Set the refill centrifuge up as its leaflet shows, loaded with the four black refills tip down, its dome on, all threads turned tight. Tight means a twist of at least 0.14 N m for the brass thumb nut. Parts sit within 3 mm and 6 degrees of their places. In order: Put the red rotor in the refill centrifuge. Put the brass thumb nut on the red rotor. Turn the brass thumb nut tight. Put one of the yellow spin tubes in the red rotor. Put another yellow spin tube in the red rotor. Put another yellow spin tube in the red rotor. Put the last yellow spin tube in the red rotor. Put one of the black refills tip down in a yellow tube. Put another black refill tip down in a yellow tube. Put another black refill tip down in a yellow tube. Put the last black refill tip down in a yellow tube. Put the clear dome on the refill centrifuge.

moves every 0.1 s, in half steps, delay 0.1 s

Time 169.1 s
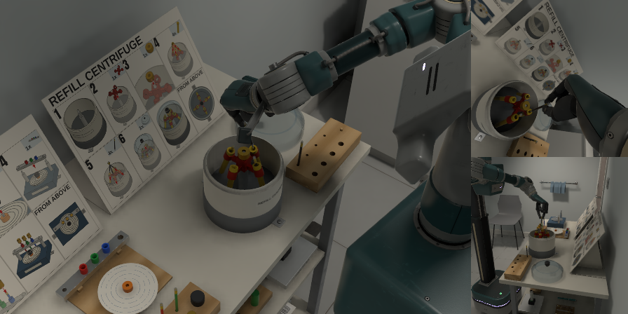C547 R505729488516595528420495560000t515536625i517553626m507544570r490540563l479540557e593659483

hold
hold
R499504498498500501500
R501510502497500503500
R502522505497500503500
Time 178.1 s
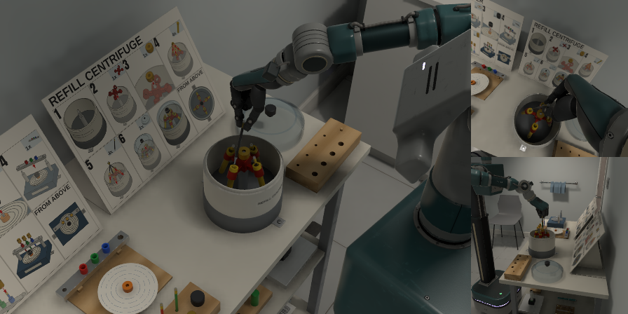C547 R504729488484595474420503561000t515534625i517551625m506544571r491540563l478540557e612665481

R498504495
hold
hold
R501498497
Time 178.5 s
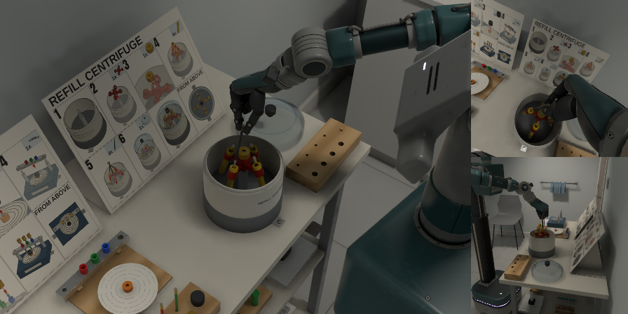C547 R504730488484595474420503561000t515534625i517551625m506544571r491540563l478540557e612664481

R501502497
R499510498499500503500
R498520495497500503500
R496528491
R493540485
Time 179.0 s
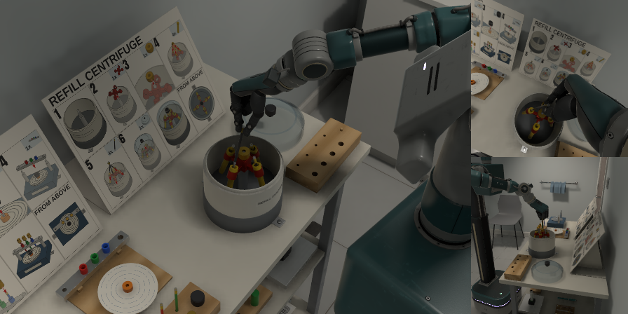C547 R503732488482595473420502561000t515534625i517551625m506544571r491540563l478540557e612666481

R490550483
R487556482
R487556482
R490550483t501503499
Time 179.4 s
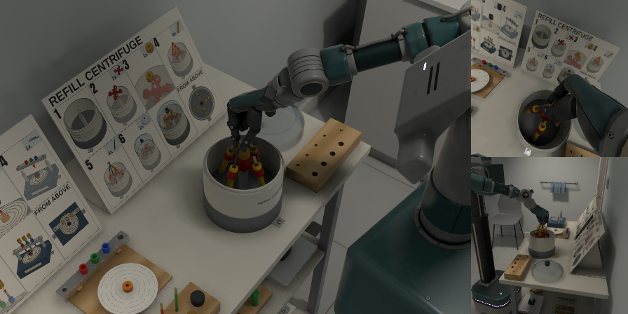C547 R502742485482595472420503560000t515534625i517551625m506544571r491540563l478540557e608670483

R493536485t501500500i500501500
R496520491t500499500e487502501
Rt500499500i500503501e492496501
Rt500499500i499504501
